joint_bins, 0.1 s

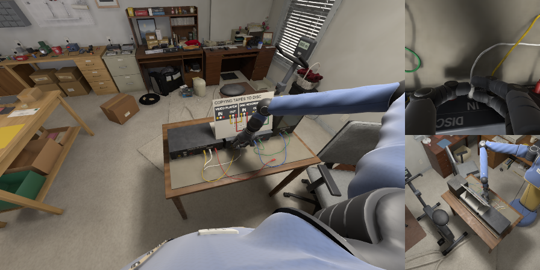R joints 91 66 -118 116 -54 -12 47, 625 -396 46, 12 13 -98, 2 99 14, 1, tips 0 -15 160, 15 6 161, -15 12 161. Torso joints 775. Base. Camera 131 -26 808, 65 -15 -75, -23 -97 0

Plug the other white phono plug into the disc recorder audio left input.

128 128 128 128 128 128 128 0 128 120 132 128 137 131 128 136 130 128 128 128 128
